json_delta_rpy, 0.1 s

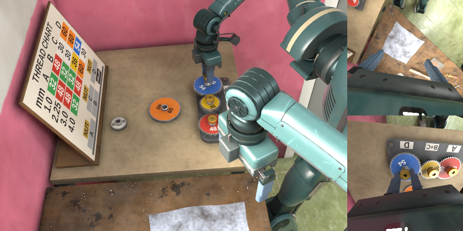R 217 -464 92, 0 1 -100, 13 99 0, 26. L 416 12 349, 0 0 -100, 0 100 0, 110. Base. Camera 665 317 979, -24 -59 -77, -89 45 -7

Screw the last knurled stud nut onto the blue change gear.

{"right": {"position": {"x": -0.2, "y": -0.1, "z": -2.1}, "grip": 0.15}}
